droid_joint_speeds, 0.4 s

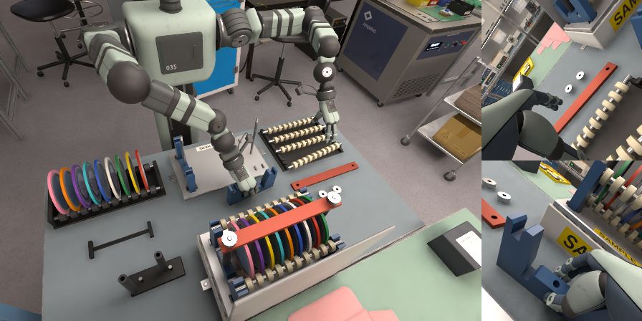R joints 103 -2 54 88 37 22 0, 527 94 29, -3 27 -96, 100 9 -1, 16, tips 13 24 104, 20 52 106, 5 53 105, -8 34 54. L joints 152 86 32 117 59 13 -64, 451 397 123, 0 0 -100, -100 1 0, 81, tips 13 11 103, 20 -89 104, 6 -89 105, -8 -34 56. Torso joints 767. Base. Camera 900 -179 734, -54 32 -77, 41 91 9

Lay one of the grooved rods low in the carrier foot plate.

[0.25, 0.06, 0.12, 0.15, 0.12, -0.16, 0.03, 0.99, 0.000, 0.003, -0.002, -0.001, -0.002, -0.001, 0.000, 0.000, 0.000, 0.000, 0.000, -0.006, -0.04, 0.51, 0.01, 0.22, 0.12, 0.31, -0.25, 0.25, 0.000, -0.033, 0.003, 0.000, 0.036, 0.002, 0.000, 0.033, 0.000, 0.000, 0.000, 0.000, 0.000, 0.000, 0.000, 0.000]
